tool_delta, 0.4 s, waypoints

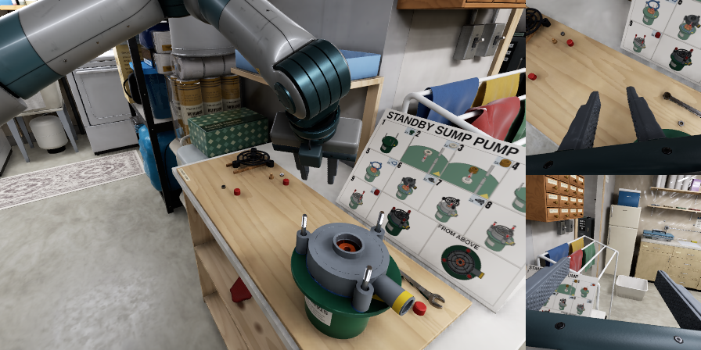R 236 -45 38, 74 7 67, 66 3 -75, 128. L 106 275 475, 20 81 56, 94 0 -34, 40. Base. Camera 491, -1 50 87, 100 1 0

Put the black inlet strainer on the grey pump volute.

R500500500500500500500 L575394604489501515500 B500500500
